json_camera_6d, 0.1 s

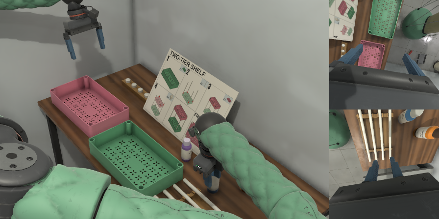R 141 203 1264, 9 73 67, 67 -55 50, 32. L -275 -212 1541, 19 90 39, -77 38 -51, 110. Base. Camera 1879, 0 -80 -60
{"right": {"position": [0.141, 0.203, 1.264], "rotation": [-0.733, -0.407, 0.546, 0.674, -0.545, 0.499], "gripper": 0.032}, "left": {"position": [-0.275, -0.212, 1.541], "rotation": [0.605, 0.203, -0.770, -0.774, 0.378, -0.509], "gripper": 0.110}, "base": [0.000, 0.000, 0.000]}

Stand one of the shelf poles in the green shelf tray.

{"right": {"position": [0.137, 0.199, 1.266], "rotation": [-0.645, -0.459, 0.612, 0.764, -0.412, 0.497], "gripper": 0.032}, "left": {"position": [-0.275, -0.212, 1.541], "rotation": [0.605, 0.203, -0.770, -0.774, 0.378, -0.509], "gripper": 0.110}, "base": [0.000, 0.000, 0.000]}
